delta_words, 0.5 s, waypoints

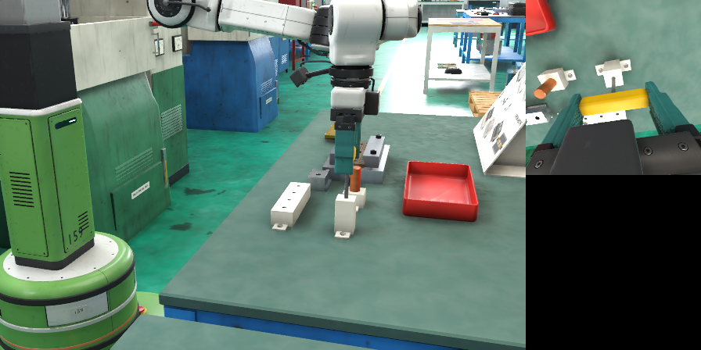R 139 269 905, 0 100 0, -26 0 -96, 83. Base. Camera 398, 0 31 95, 100 1 0

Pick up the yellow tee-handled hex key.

R left 1 up 66 tipaway 0 close 9 B500500500
